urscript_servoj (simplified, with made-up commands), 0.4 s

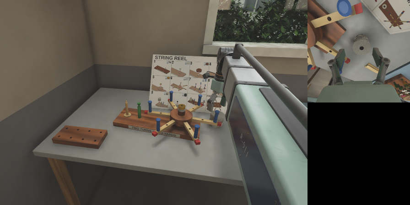R joints 94 92 108 108 0 -92 -44, 4 -673 100, 0 0 -100, -77 -64 0, 76. Torso joints 558. Base. Camera 192 23 494, 13 -86 -49, -99 -15 0
servoj([1.6405, 1.6006, 0.108, 0.108, 0.0037, -1.6036, -0.7669])
rq_move(54)
set_torso([0.558])
set_base([0.000, 0.000, 0.0000])

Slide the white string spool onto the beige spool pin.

servoj([1.6546, 1.5916, 0.108, 0.108, -0.0044, -1.5900, -0.7842])
